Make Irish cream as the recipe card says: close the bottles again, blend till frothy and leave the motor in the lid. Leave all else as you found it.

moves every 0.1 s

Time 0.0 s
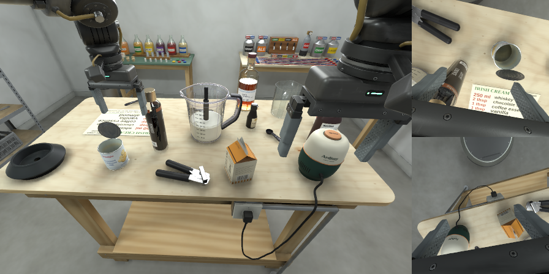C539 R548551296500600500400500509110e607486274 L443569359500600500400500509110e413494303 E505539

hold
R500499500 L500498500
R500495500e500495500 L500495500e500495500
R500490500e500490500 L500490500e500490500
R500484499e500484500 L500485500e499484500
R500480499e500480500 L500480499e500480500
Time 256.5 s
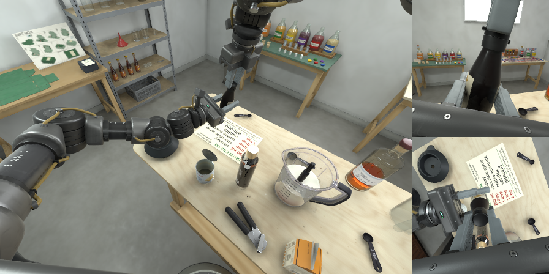C548 R523579371490598516581499558025e564500305 L527597379581499559558520421040e412581323 E505549

hold
R501499500501501501500
R501498500503500502500
R502497500507500505500
R503495500510500508500
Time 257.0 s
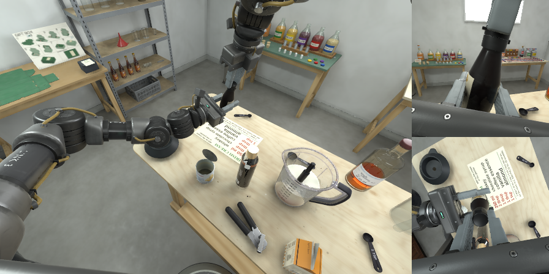C549 R523579371487597520581499559025e569499304 L527597379581499559558520421040e412581323 E505549

R504494499512501510500
R504493499513501510500
R503493499514500510500
R502493499514500510500
R501494499513500510500
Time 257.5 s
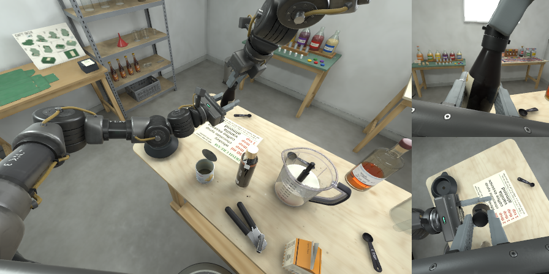C548 R524577371471587541581499559025e588499302 L528596378581499559558521421040e412580323 E505549

R502494498511501509500 L497504500
R503494498509501507500
R503494498506501505500
hold
hold
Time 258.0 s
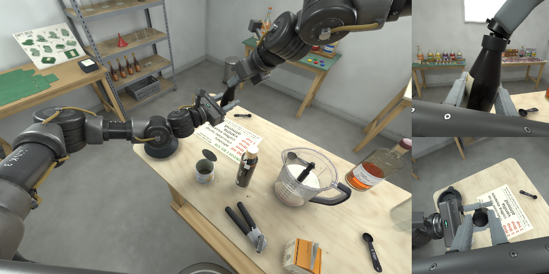C548 R524576370463577551581501558025e598502300 L527597378581498559558520421040e412581323 E505549

hold
hold
R502497499502500500509
R503498498504500502500
R504499497506500504500
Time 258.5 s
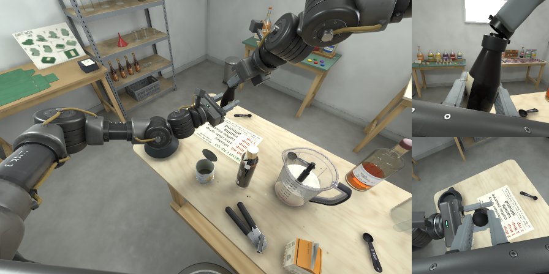C549 R524576370462576553581500558025e599502300 L528597378581498559558520421040e412581323 E505549

R506500496508500505500
R506501495510500506500
R506503495510500506500
R506504495510500506500
R505506495510500506500e520516498
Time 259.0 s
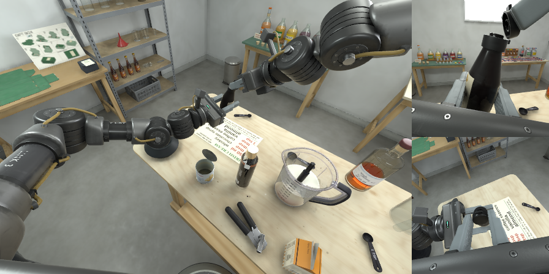C548 R526577368454561564581500559026e610509298 L527598378581499559558521421040e412581323 E505549

R505507495509501506500
R504508496508501506509
R503509497507500505500
R503510499506500504500
R502508500
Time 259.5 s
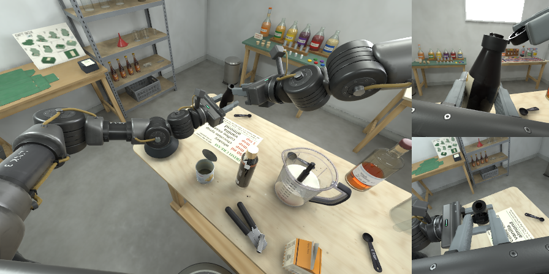C548 R527580366448547572581500559027e618519298 L527598379580499560558520421040e412581323 E505549

R502505501502501502500
hold
hold
hold
R501501501500500499519
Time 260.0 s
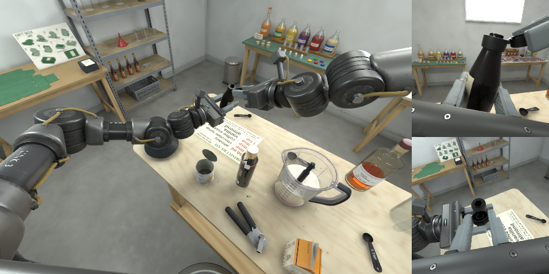C548 R527581366448544573581500558027e620521299 L527598379580499560558520421040e412581323 E505549

hold
hold
hold
R501498497
R504496493
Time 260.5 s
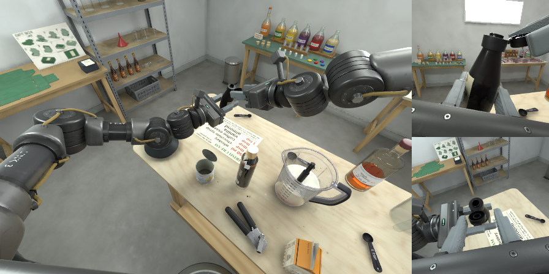C549 R528581366448545573581499558046e620521298 L527597378581498559558520421040e412581323 E505549

R509492487
R516488479
R526494479
R539510488500500499500e533512475
R549526497499500497500e537525474
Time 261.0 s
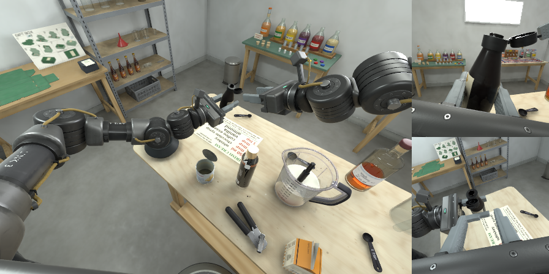C548 R539580359448545573581499558046e631521290 L527597379581498559558520421040e412582323 E505549

R554533502498499496500e539537472
R556536503497498495500
R555535502496498493500
R554534500496498491500e523523473
R554534500495497490500
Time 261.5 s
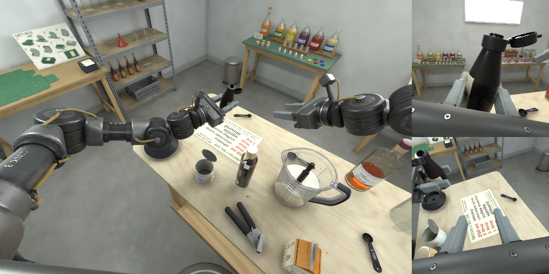C548 R566597359452554569579493561046e646536275 L527597378581498559558520421040e411582323 E505549

R555536500493496489500
R554537501491494488500e507510490
R554540501489493487500
R552543501488492487500
R548544501487490488500
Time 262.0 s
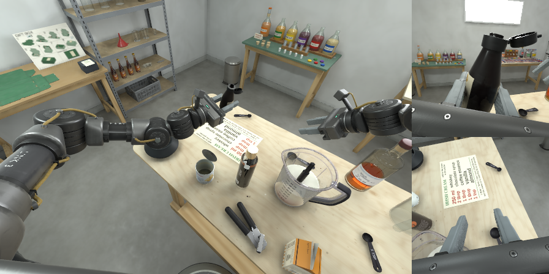C548 R594617359458573554570488571046e650542271 L527597379581498559558520421040e412582323 E505549

R544548500486489490500e488510522
R537550500486489492500e483516528
R529553500487490495500e481523530
R520546500490492497500e482525526
R510534499493495498500
